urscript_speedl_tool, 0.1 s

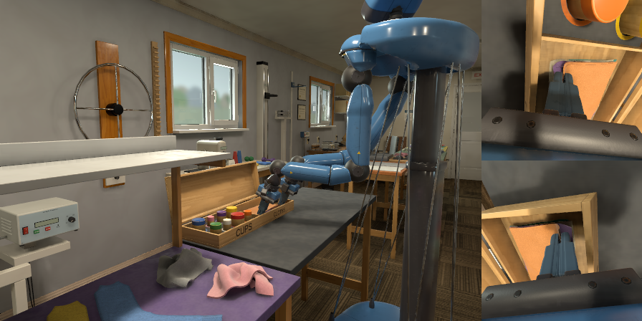R 203 400 1577, -31 92 22, 76 38 -52, 2. L 90 400 1411, -31 93 21, -77 -38 52, 2. Base. Camera 441, 0 12 99, 100 1 0

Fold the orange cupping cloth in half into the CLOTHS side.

speedl(in_tool([0.000, 0.000, 0.000, 0.00, 0.00, 0.00]), a=5) # right
rq_move(219) # right
speedl(in_tool([0.000, 0.000, 0.000, 0.00, 0.00, 0.00]), a=5) # left
rq_move(219) # left
set_base([0.000, 0.000, 0.00])
